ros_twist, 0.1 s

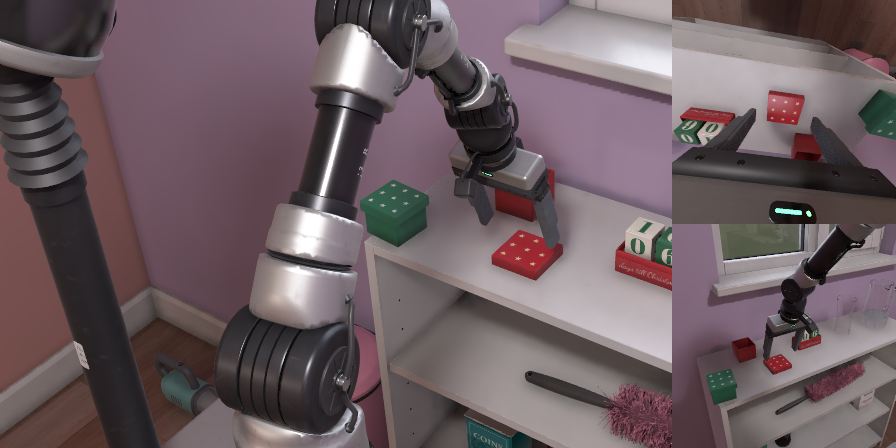R 606 109 78, 34 1 -94, 0 100 0, 102. Camera -532 -634 1052, 59 57 -57, 64 -76 -11

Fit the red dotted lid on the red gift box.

twist: {linear: {x: 0.046, y: -0.004, z: -0.110}, angular: {x: 0.00, y: 0.00, z: 0.00}}
gripper: {position: 0.102}
